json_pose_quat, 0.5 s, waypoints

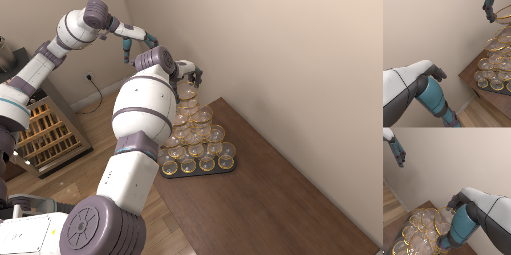R 740 118 447, 1 -1 -100, 80 59 0, 78, tips 22 9 153, 30 107 154, 6 107 155. L 620 445 405, 0 0 -100, -100 0 0, 119, tips 21 13 152, 30 -130 154, 6 -130 154. Camera 644 -530 1123, 8 58 -81, 95 -29 -11
{"right": {"position": [0.740, 0.118, 0.447], "rotation": [0.005, 0.451, 0.893, -0.003], "gripper": 0.078, "thumb": [0.022, 0.009, 0.153], "index": [0.030, 0.107, 0.154], "middle": [0.006, 0.107, 0.155]}, "left": {"position": [0.620, 0.445, 0.405], "rotation": [0.000, 0.707, -0.707, -0.001], "gripper": 0.119, "thumb": [0.021, 0.013, 0.152], "index": [0.030, -0.130, 0.154], "middle": [0.006, -0.130, 0.154]}}

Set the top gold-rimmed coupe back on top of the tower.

{"right": {"position": [0.739, 0.118, 0.452], "rotation": [0.005, 0.447, 0.895, -0.003], "gripper": 0.085, "thumb": [0.022, 0.003, 0.153], "index": [0.030, 0.112, 0.154], "middle": [0.006, 0.111, 0.155]}, "left": {"position": [0.620, 0.445, 0.406]}}
